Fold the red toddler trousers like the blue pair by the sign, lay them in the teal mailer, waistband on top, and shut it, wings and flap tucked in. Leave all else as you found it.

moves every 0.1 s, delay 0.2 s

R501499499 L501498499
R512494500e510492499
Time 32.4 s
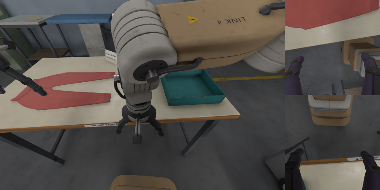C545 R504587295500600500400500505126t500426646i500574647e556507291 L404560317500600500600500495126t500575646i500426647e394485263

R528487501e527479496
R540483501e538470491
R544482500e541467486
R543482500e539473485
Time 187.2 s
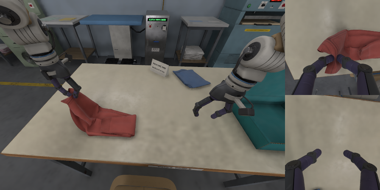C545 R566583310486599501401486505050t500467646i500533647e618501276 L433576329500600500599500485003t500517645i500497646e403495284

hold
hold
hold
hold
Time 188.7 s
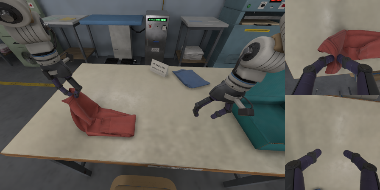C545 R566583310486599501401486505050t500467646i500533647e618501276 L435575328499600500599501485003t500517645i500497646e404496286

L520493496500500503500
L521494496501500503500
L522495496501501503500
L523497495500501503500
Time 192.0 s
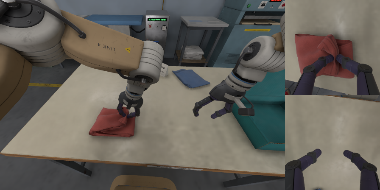C545 R566583310486599501401486505050t500467646i500533647e617501276 L487600321470595505594531485003t500516645i500497646e464509297

L503501499499500496500t500506501i500483500e498496499
L504500498500500496500t500508502i500481501e497499501
L503500498500500497500t500509502i500482501e496501502
L503500498499500496500t500503501i500492501
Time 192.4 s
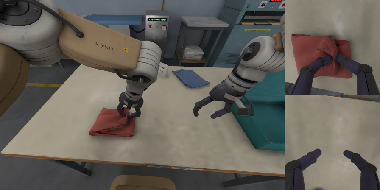C545 R566583310486599501401486505050t500467646i500533647e618501276 L488601321473596504595527485009t500516644i500491645e463508297

L504500498499500496500i500499500
L506499498499500495500
L506499498500500495500t500498500
L506499498500500496500t500494498i500507498
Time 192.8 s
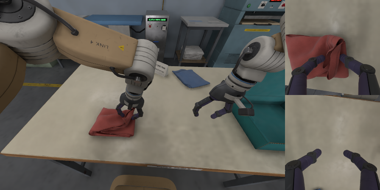C545 R566583310486599501401486505050t500467646i500533647e618501276 L490602320478598503596522484031t500524646i500476647e461508298

L507499498499500496500t500490497i500512496
L508499498499500495500t500493498i500510498
L508500498499500495500t500505501i500496501
L507500498499500495500i500492503
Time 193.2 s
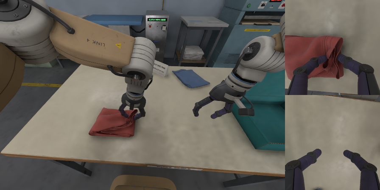C545 R566583310486599501401486505050t500467646i500533647e618501276 L494602320484599503597516484019t500518645i500482645e459509299

L508499498500500495500t500507502
L508499498500500496500
L507499497499500496500
L507498498499500495500
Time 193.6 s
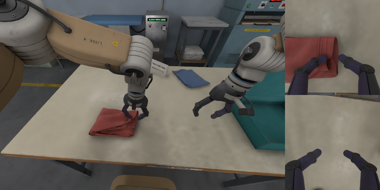C545 R566583310486599501401486505050t500467646i500533647e618501276 L498602320491600502598509484026t500522646i500479646e457509300

L507497498499500494500
L507495498499500494500
L507493499499500494500
L506490499500500495500
